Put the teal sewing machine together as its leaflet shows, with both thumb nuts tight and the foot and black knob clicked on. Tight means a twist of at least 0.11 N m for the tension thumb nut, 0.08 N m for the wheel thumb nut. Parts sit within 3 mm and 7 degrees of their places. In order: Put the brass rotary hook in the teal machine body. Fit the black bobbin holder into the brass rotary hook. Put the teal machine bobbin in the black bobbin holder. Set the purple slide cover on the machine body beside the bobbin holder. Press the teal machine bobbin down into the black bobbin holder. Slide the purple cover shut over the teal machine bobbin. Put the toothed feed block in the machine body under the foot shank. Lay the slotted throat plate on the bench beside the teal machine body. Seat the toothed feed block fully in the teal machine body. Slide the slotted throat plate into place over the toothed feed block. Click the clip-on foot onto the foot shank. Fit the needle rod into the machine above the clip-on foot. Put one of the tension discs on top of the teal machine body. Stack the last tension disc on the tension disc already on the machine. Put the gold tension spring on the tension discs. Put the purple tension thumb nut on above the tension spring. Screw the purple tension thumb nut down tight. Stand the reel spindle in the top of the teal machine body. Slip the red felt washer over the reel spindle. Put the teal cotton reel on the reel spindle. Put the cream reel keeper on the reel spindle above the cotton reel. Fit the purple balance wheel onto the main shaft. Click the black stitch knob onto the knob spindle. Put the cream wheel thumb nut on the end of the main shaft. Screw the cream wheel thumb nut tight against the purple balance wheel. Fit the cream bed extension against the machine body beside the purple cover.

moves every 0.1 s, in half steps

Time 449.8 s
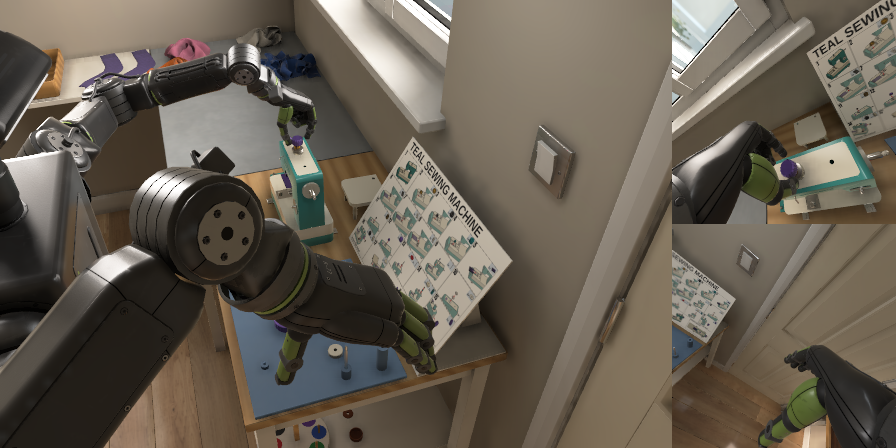C540 R501604328499600500596501530096t515488623i521606624m504606625r487607622l472604602e435587265 L475670530500600500414500448019t515477624i515429625m506457574r490460566l478461559e379639514

hold
Lt500495500i500504500
Lt500495500i500505500
Lt500501500
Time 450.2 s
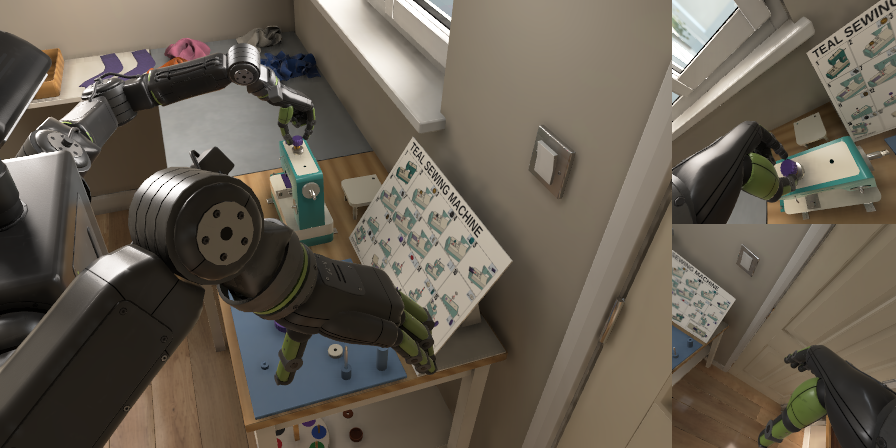C540 R500604327499600500596501530096t515488623i521606624m504606625r487607622l472604602e435587265 L474670530500600500414500449013t515473625i515433625m506457574r490460566l478461559e379639514

Lt500501500i500505500
Lt500497499i500501500
Lt500489498i501508498m500500499r500500499
Lt501482495i502515495m500500497r500500497l501500497
Lt502478493i504519493
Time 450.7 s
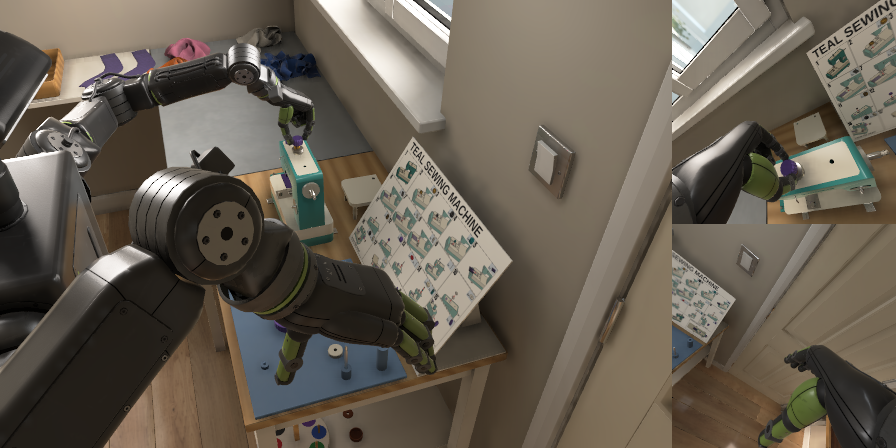C540 R501604328499600500596501530096t515488623i521606624m504606625r487607622l472604602e435587265 L474670530500600500414500449011t515472625i515436625m506457574r490460565l478461559e379639514

L498498498500512500500i503519493m500500497r500500497
L500498498500534500500i503519493m500500497r500500497l501499498
L500496498500556500500m500500497l501499498
L498496500500570500500t500486496i502513496m500500497r500500497l500500498
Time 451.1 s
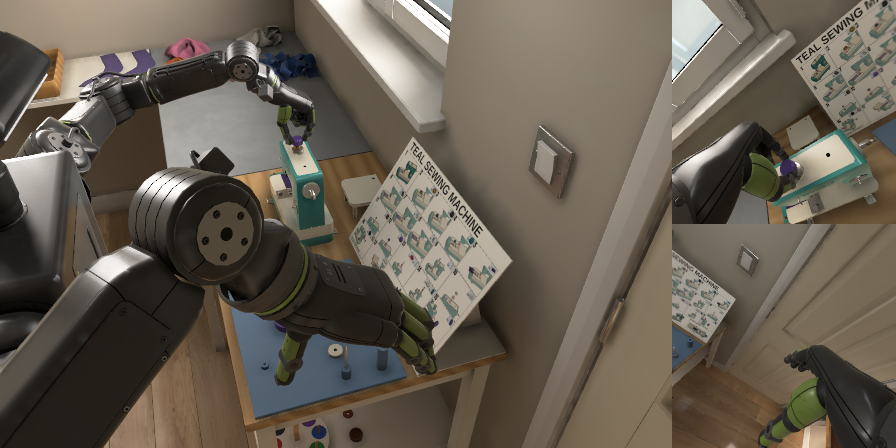C540 R500604327499600500596501530096t515488623i521606624m504606625r487607622l472604602e435587265 L474670529499600500405499470009t517471624i515437625m507456569r490460561l479460555e378639514

L498498500500576500500t498488497i502511497m500500497r500500497l500500498
L498496498500578500500t496487496i502513496m500500497l500500498
L498496498498580500500t495484495i503515495m500500497r500499497l500499498
L498498500498580500500t495482494i503517494m500500497l500499498
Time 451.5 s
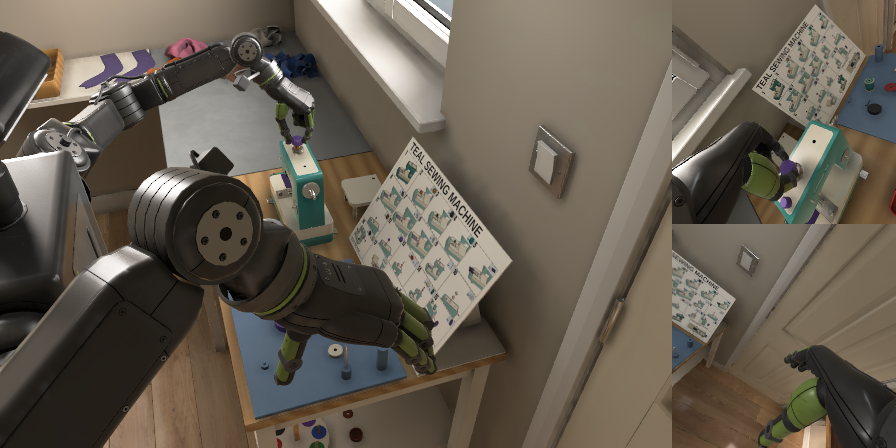C540 R500604327499600500596500530096t515488623i521606624m504606625r487607622l472604602e435587265 L474670529499600501404499527008t520470624i515437625m507456566r490460558l479460553e385642513

L500498500500574500500t494481494i503519493
L500496498500566500500m500499498r499499499l500499499
L500496500500548500500t492481494
Lr500498499
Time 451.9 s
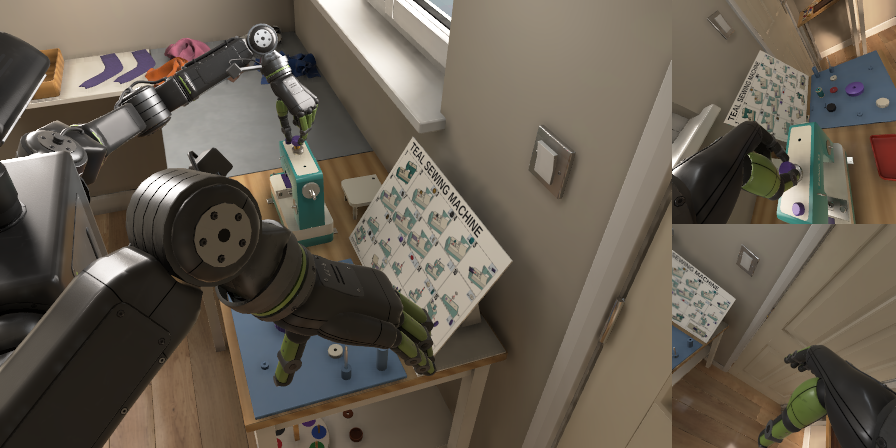C540 R500604327500600500595500530096t515488623i521606624m504606625r487607622l472604602e435587265 L474670529500600500426500568006t521468624i516439624m507456563r490458556l478458551e397643512

hold
hold
L500500500500500500500t490482494
hold
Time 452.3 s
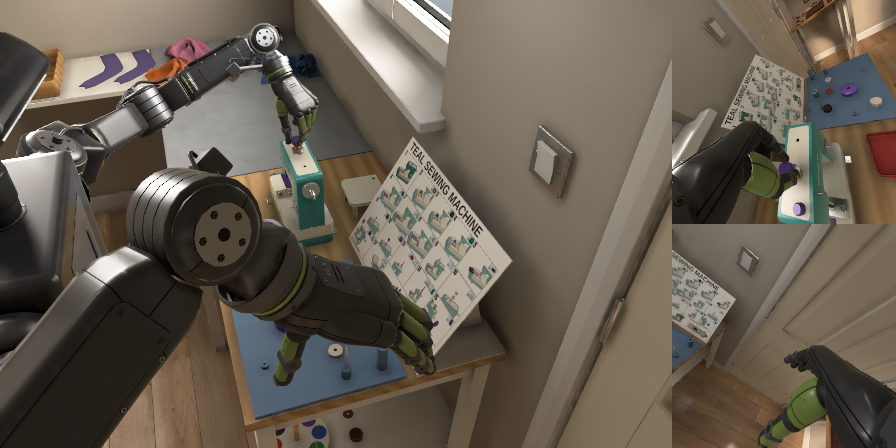C540 R500604327499600500596500530096t515488623i521606624m504606625r487607622l472604602e435587265 L473670529500600500428500569005t521468624i516439624m507455563r490457556l478458551e398643512

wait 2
L503498503t492486495i503515495
L505498503t496494498i501506498
L507498506502500500500t500501500i500499500
Lt500502500i500497500
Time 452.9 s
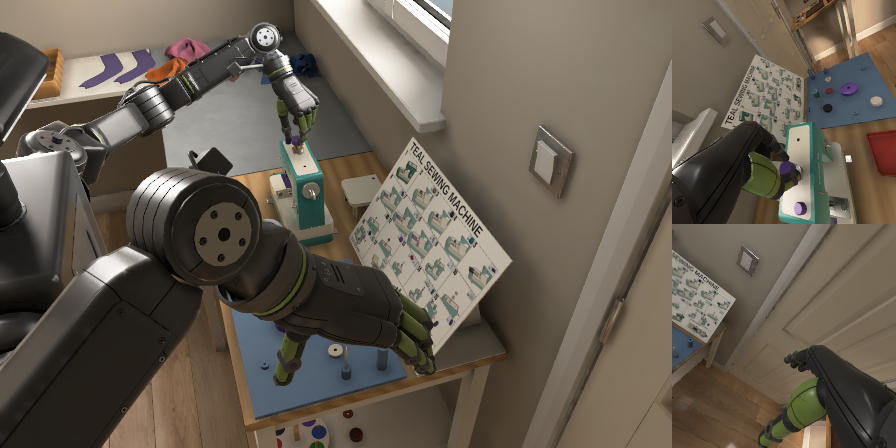C540 R500604327499600500596500530096t515488623i521606624m504606625r487607622l472604602e435587265 L474670529500600500428500569008t523470624i516438625m507455563r490457556l478458551e398643512

L503498503t499504500i500496500
Lt495514500i500485500m500500503r500501504l500502502
Lt492516499i499485500m500500506l501503503
Lt493513499i499490500r500502507l500502505
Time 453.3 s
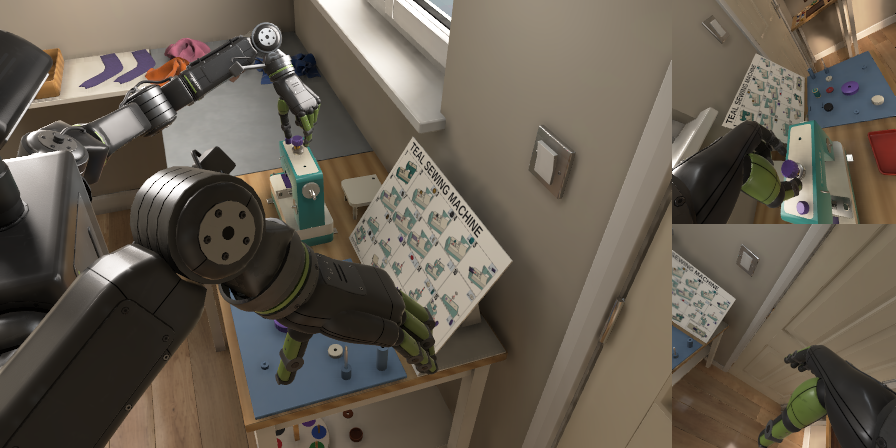C540 R501605328499600500596501530096t515488623i521606624m504606625r487607622l472604602e435587265 L475670530500600501428499569025t519481624i516426625m507456566r490458559l478460553e399643512

Lt496504500m500500506
Lt499499501i500500501m499501505r499500503l500500502
Lm499501505r500500502l501500502
Lt500498500r500500502
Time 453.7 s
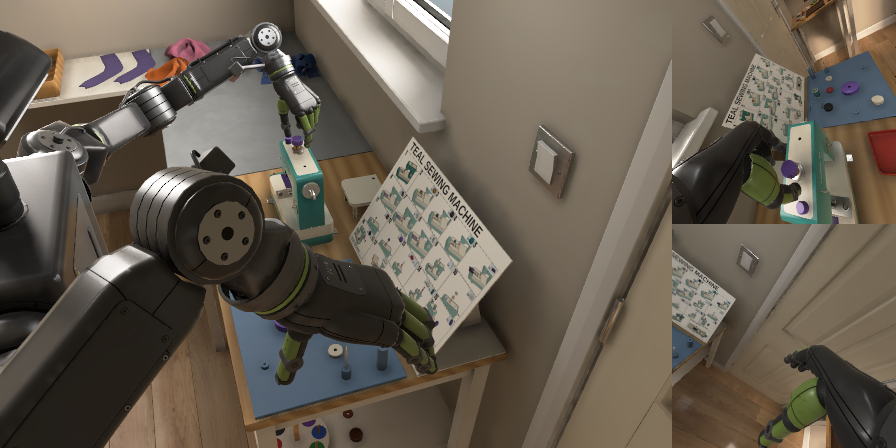C540 R501604328499600500596501530096t515488623i521606624m504606625r487607622l472604602e435587265 L474670529500600501428499569030t515485625i515422626m506456573r490459563l478461556e399643512

L497496497
Lr500500502l500500502
L500498500r500501501
hold
